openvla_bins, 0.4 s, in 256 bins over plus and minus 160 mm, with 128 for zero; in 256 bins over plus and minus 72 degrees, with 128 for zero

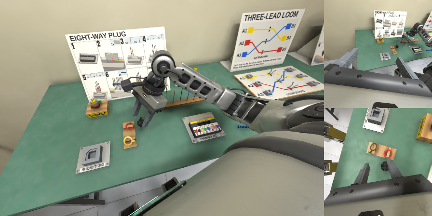R -79 38 432, -39 76 52, -66 -63 41, 50. L -373 109 -11, 7 -34 94, 99 14 -2, 110. Base. Head -29 50. Camera 448, 0 -64 -77

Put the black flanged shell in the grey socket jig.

136 119 158 124 147 138 136 128 128 128 128 128 128 255 128 128 128 128 128
